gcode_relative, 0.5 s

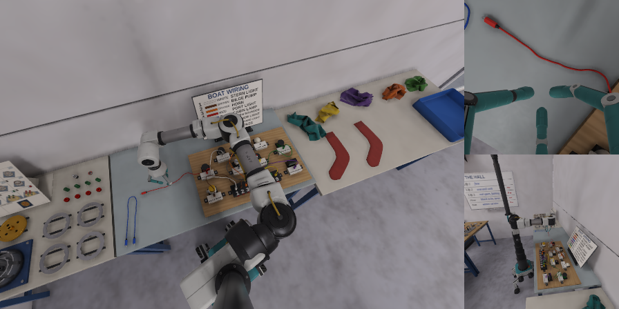R 520 50 135, 1 8 -100, -23 -97 -8, 24, tips 0 -18 199, 16 9 200, -16 9 200. Base. Camera 34 -43 1100, 38 -27 -89, -59 -81 0

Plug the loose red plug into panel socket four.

G91 G1 X50.4 Y81.0 Z-34.7 A14.1 B-3.5 C-0.3 S23.9
